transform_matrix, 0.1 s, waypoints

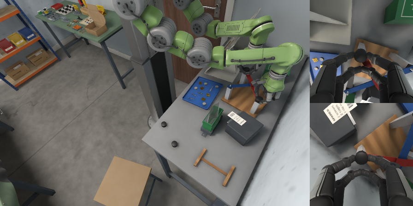R 578 38 131, 0 0 -100, -74 67 0, 24, tips 19 -19 145, 18 21 145, -18 4 140, -18 -5 140. L 437 175 130, -1 0 -100, 99 17 -1, 23, tips 18 18 145, 18 -22 146, -18 -4 140, -18 5 140. Base. Camera 601 -597 817, -51 36 -78, 74 65 -18
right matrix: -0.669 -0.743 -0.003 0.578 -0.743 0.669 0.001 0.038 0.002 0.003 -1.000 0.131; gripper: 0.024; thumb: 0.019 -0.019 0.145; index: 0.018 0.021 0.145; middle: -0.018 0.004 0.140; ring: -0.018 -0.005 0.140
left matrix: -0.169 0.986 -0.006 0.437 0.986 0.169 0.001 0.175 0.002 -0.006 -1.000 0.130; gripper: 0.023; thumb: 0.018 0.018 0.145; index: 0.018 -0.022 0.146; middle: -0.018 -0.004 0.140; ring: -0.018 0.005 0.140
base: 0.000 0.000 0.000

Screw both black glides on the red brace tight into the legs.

right matrix: -0.995 -0.097 0.003 0.583 -0.097 0.995 -0.001 0.026 -0.003 -0.001 -1.000 0.131; gripper: 0.009; thumb: 0.019 0.023 0.117; index: 0.018 -0.035 0.100; middle: -0.018 -0.033 0.108; ring: -0.018 0.034 0.108
left matrix: 0.522 0.853 -0.006 0.425 0.853 -0.522 0.003 0.178 -0.001 -0.006 -1.000 0.132; gripper: 0.009; thumb: 0.018 -0.023 0.117; index: 0.018 0.035 0.101; middle: -0.018 0.034 0.108; ring: -0.018 -0.034 0.108
base: 0.001 0.000 0.000
